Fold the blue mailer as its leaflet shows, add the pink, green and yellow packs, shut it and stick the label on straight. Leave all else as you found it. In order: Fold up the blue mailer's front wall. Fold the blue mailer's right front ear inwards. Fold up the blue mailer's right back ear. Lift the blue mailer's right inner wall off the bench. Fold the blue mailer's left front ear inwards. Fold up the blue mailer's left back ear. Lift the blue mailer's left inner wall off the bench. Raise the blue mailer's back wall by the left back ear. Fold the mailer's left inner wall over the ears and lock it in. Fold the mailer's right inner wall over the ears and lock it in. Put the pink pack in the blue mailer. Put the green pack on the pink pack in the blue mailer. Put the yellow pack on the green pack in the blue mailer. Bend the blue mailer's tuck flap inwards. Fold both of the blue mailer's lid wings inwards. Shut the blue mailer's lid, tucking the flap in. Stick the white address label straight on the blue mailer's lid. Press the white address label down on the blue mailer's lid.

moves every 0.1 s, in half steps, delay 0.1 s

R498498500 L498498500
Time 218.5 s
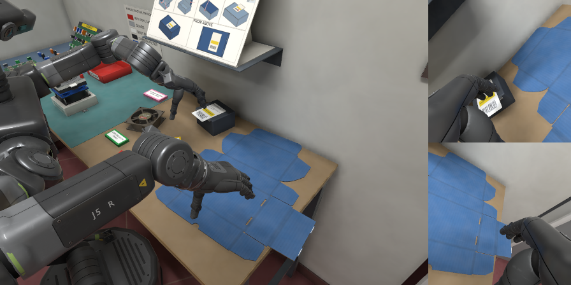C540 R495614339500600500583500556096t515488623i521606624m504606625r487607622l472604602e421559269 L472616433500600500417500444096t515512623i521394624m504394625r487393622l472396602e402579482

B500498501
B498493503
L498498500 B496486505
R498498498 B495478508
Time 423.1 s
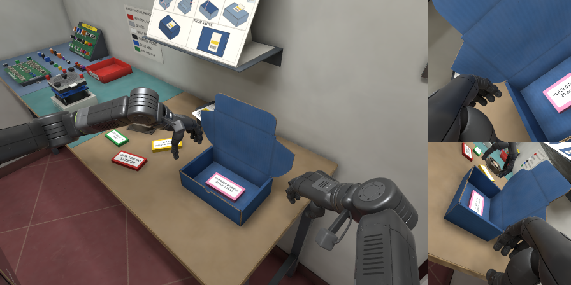C540 R544630346502596527443479580030t515525624i521569625m504570625r487569622l472572609e523584248 L470631405500600500433501426078t515499624i521407625m504407625r488406622l472405607e381608400

L395498569500502500500
L395498567
L395500567
L397498566
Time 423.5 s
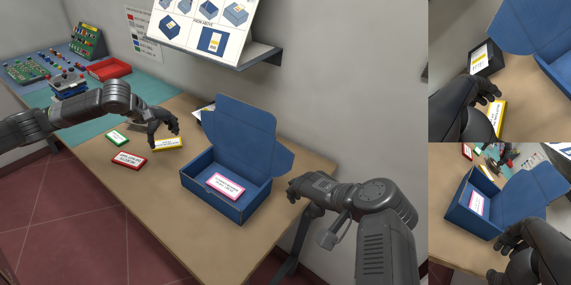C540 R544630346502596527443479580030t515525624i521569625m504570625r487569622l472572609e523584248 L449631418500600500433501426078t515499624i521407625m504407625r488406622l472405607e360607403

L397498566
L397498566
L397498564498502500500
L397498566
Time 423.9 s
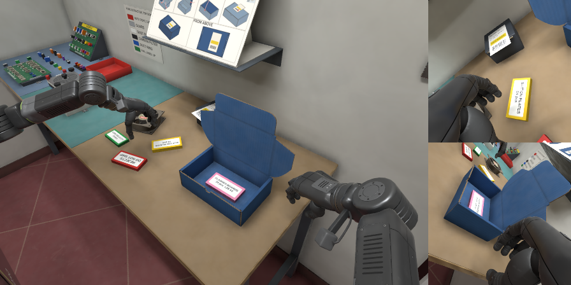C540 R544630346502596527443479580030t515525624i521569625m504570625r487569622l472572609e523584248 L430631430500600500432500426078t515499624i521407625m504407625r488406622l472405607e339604402

L395498567e411458480
L397500566
L397500566
L397498566502502500500
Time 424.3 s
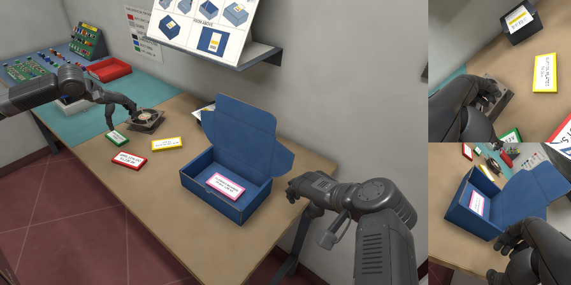C540 R544630346502596527443479580030t515525624i521569625m504570625r487569622l472572609e523584248 L410631443500600499432500427078t515499624i521407625m504407625r488406622l472405607e322597398

L402498562
L436498540
R500498498
hold
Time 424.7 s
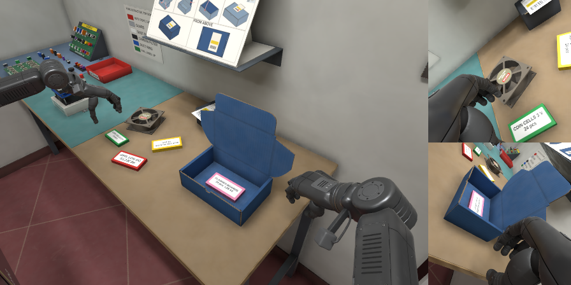C540 R544630346502596527443479580030t515525624i521569625m504570625r487569622l472572609e523584248 L394631453501600500431501428078t515499624i521407625m504407625r488406622l472405607e311590393

hold
hold
hold
hold
L498498496
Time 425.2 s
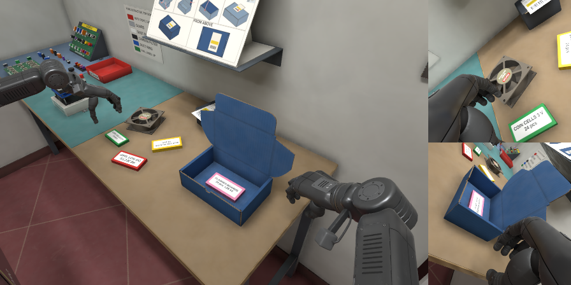C540 R544630346502596527443479580030t515525624i521569625m504570625r487569622l472572609e523584248 L394631453501600500431501428078t515499624i521407625m504407625r488406622l472405607e311590393

hold
hold
L500496498
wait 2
L503534492502500498500t500495500i500505500m500505500r500505500l501509502
L509570487505500495500
L510594483507500493500t500495500m500505500
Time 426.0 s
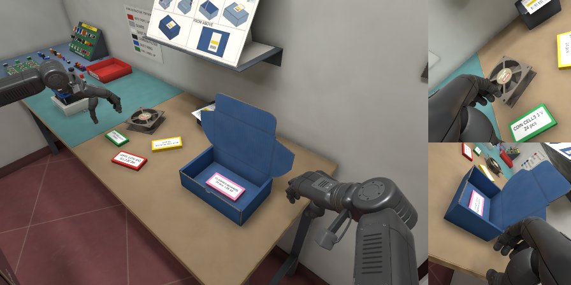C540 R544630346502596527443479580030t515525624i521569625m504570625r487569622l472572609e523584248 L395633453501600501431501427076t515499624i521408625m504408625r488407622l472407608e311590393

L508590485507500493500t500495500i500505500m500505500r500505500
L505580489t500496500i500505500r500505500
L504562496502500498500t500496500i500502500m500501500
L502536498t500499500i500501500m500502500
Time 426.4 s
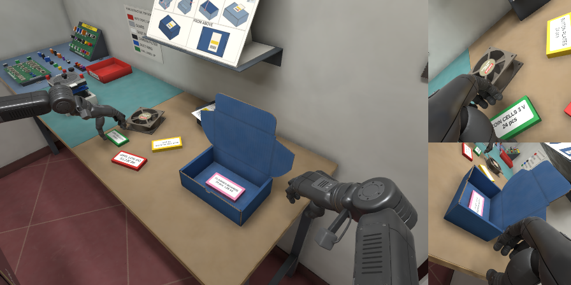C540 R544630346502596527443479580030t515525624i521569625m504570625r487569622l472572609e523584248 L396651450504600504431506428063t515492624i521414625m504414625r488414622l473414609e310594391

L500512498t500497500i500502500
Lt500491500i500505500m500503500
Lt501488500i500507500m500503500r500506500l500505500
Lt501485499i500507500m500504500l500506500
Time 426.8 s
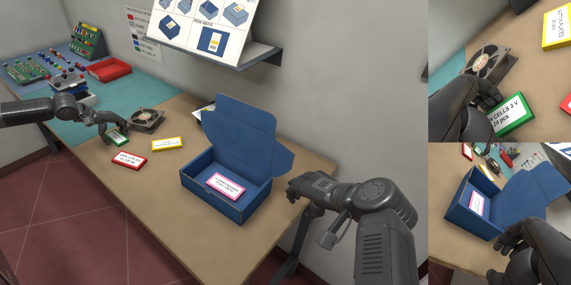C540 R544630346502596527443479580030t515525624i521569625m504570625r487569622l472572609e523584248 L397655450505600505431507428060t515491624i521416625m504416625r488416622l473414609e311596391

Lt501485498i500507499m500505499r500507500l500507500
Lt501487498i500508499m500507499r500506500l500506500
Lt500488498i500509499m500506499r500506500l500506500
Lm500505500r500502500
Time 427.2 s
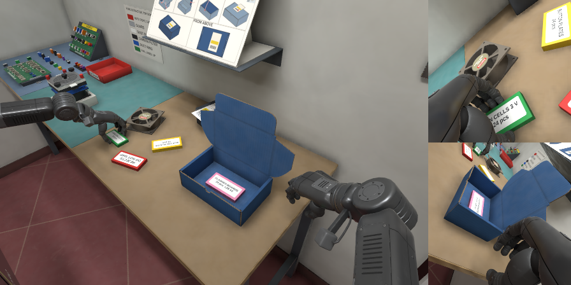C540 R544630346502596527443479580030t515525624i521569625m504570625r487569622l472572609e523584248 L397655450505600504431506428045t516482624i521423625m504421625r488422622l473422609e311596391

Lt500487498r500502499l500503500
hold
hold
L498462500r500501500
L500422500
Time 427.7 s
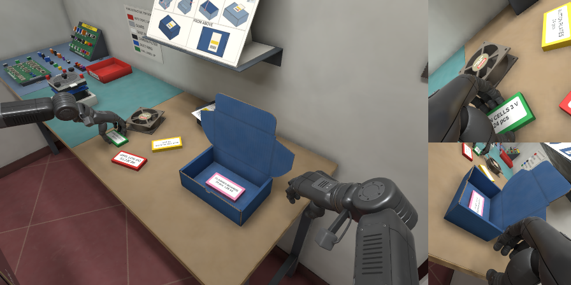C540 R544630346502596527443479580030t515525624i521569625m504570625r487569622l472572609e523584248 L397655450505600504431506428044t516482624i521424625m504423625r487423621l473426609e311596391

L502392500
L507394491
L529412476
L558434461e533508520
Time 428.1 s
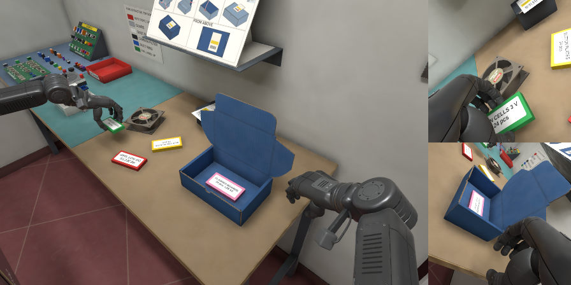C540 R544630346502596527443479580030t515525624i521569625m504570625r487569622l472572609e523584248 L398637450505600505431507428044t515482624i521424625m504423625r487423621l473426609e310591392

L584464444498498500500
L597484436
L603496430498498502500
L605498431
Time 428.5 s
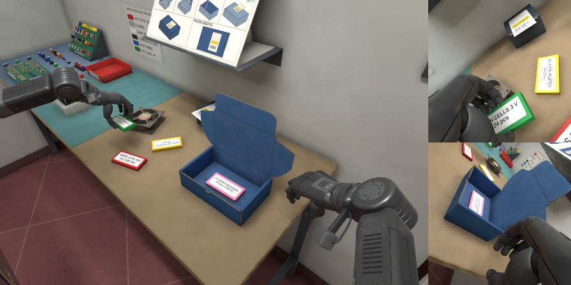C540 R544630346502596527443479580030t515525624i521569625m504570625r487569622l472572609e523584248 L414631440504600504432506427044t515482624i521424625m504423625r487423621l473426609e318595396

L603496432
L603498430498500502500
L601496432
L603498432e612522511
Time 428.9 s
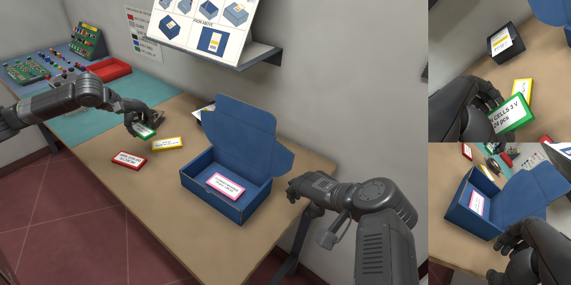C540 R544630346502596527443479580030t515525624i521569625m504570625r487569622l472572609e523584248 L434631427503600503432504426044t515482624i521424625m504423625r487423621l473426609e337604402

L603498432e613516505
L603498432498498500500e615512499
L603498432
L601496432
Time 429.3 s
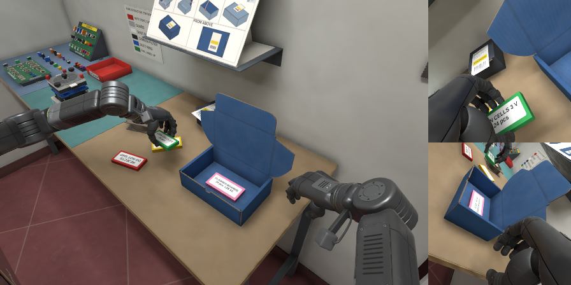C540 R544630346502596527443479580030t515525624i521569625m504570625r487569622l472572609e523584248 L455631414502600502433503426044t515482624i521424625m504423625r487423621l473426609e359608403

L601498432500500500500
L601498432
L601498432498500502500
L601498432e610486457
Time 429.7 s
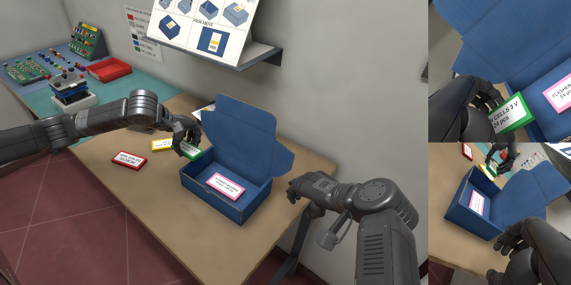C540 R544630346502596527443479580030t515525624i521569625m504570625r487569622l472572609e523584248 L475631401501600502433502426044t515482624i521424625m504423625r487423621l473426609e381609399

L601496432498498500500e605480451
L597502434e596482446
L580528444e577496449
L562556459500500500500
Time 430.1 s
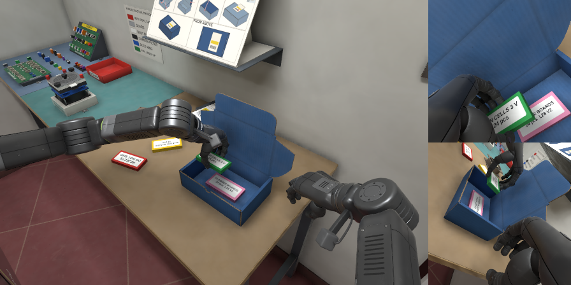C540 R544630346502596527443479580030t515525624i521569625m504570625r487569622l472572609e523584248 L495631388500600500434500425044t515482624i521424625m504423625r487423621l473426609e402606390

L532578478
L511580491
L498568500
L496548500t501490498i499506499m500503499
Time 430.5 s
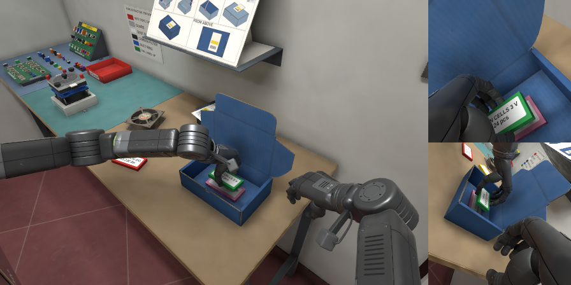C540 R544630346502596527443479580030t515525624i521569625m504570625r487569622l472572609e523584248 L501644384500600500434500425044t515482624i521424625m504423625r487423621l473426609e408610383

L496526500t500497500i500502500m500501500r500501500
Lt500501500i500499500m500499500r500499500l500499500
Lt500501500i500498500m500498500r500498500l500498500
Lt500501500i500498500m500497500r500497500l500497500
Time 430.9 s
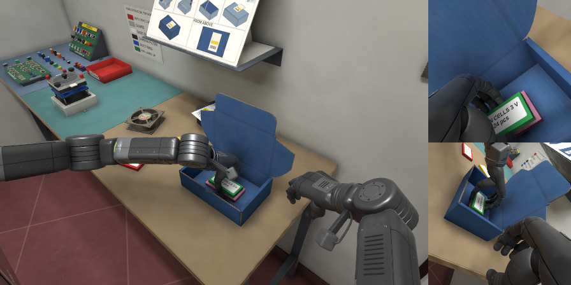C540 R544630346502596527443479580030t515525624i521569625m504570625r487569622l472572609e523584248 L501651384500600500434500425046t515484624i521423625m504422625r487423621l473426609e407614382

Lt500502500i500497500m500497500r500497500l500497500
Lt500506500i500495500m500495500r500494500l500493500
Ll500490500
Lr500497500l500492500
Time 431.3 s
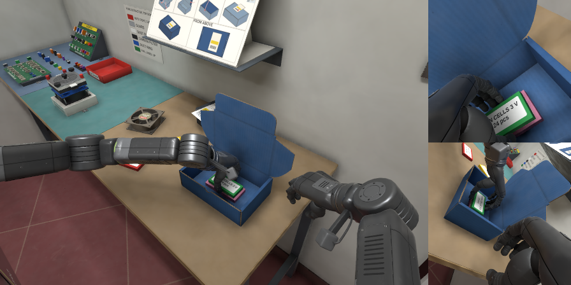C540 R544630346502596527443479580030t515525624i521569625m504570625r487569622l472572609e523584248 L501651384500600500434500425054t515487624i521418625m504418625r487418622l473420609e407614382

hold
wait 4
L496498502
hold
hold
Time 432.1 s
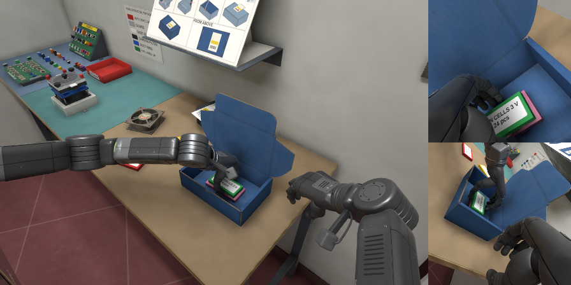C540 R544630346502596527443479580030t515525624i521569625m504570625r487569622l472572609e523584248 L501651385500600500434500425058t515490624i521417625m504416625r487416621l473414609e407614382

hold
L496462498
L496426500t500502500i500498500m500498500r500498500l500498500
L496402502500498500500t500508500i500492500m500492500r500492500l500495500
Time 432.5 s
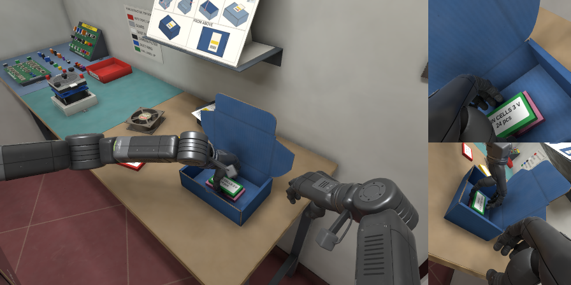C540 R544630346502596527443479580030t515525624i521569625m504570625r487569622l472572609e523584248 L501647385500600500434500425058t515490624i521417625m504416625r487416621l472414609e407613382

L489410509500494500500t500510500i500490500m500491500r500490500l500494499e512454515
L467432530500484500500
L444458555500474500500l500496498
L428482573498466500500l500497499
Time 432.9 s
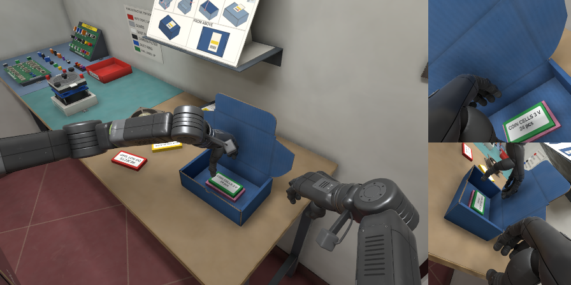C540 R544630346502596527443479580030t515525624i521569625m504570625r487569622l472572609e523584248 L499633387500600501437501422076t515499624i521407626m504408625r487407622l472408608e408606386

L423494579500462500500
L421498582500462500500l500499500
L421498582500462500500e451500530
L421498580500462500500e451498530
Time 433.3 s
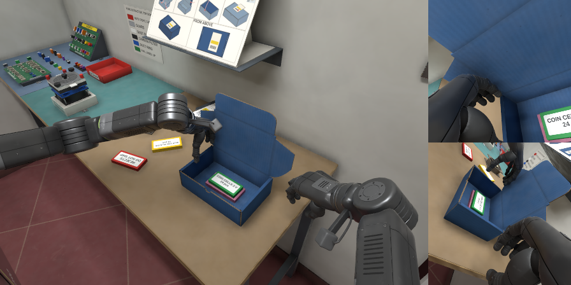C540 R544630346502596527443479580030t515525624i521569625m504570625r487569622l472572609e523584248 L483631403501600500460500408078t515500624i521407625m504407625r487406622l472405607e399607392

L421498580500460502500e455498525
L419500582500460502500e456502521
L419498582500460500500e456498519
L419500582500460500500e456498519
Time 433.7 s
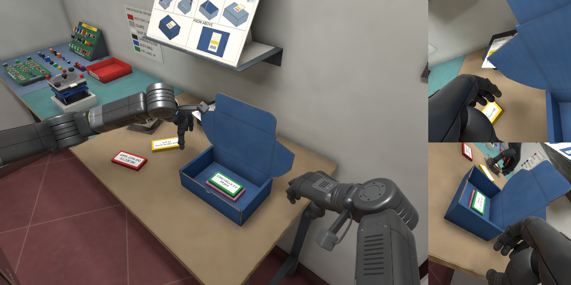C540 R544630346502596527443479580030t515525624i521569625m504570625r487569622l472572609e523584248 L468631419500600500486500401078t515500624i521407625m504407625r487406621l472405607e389607397

L421498582500460500500e460496517
L421500582500462500500e461496515
L426498575500464500500e465494512
L449498548500476500500
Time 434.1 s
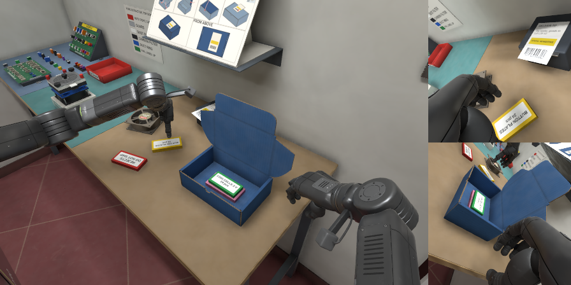C540 R544630346502596527443479580030t515525624i521569625m504570625r487569622l472572609e523584248 L452631435501600500512500401078t515500624i521407625m504407625r487406621l472405607e381606400

L474498521
hold
hold
hold
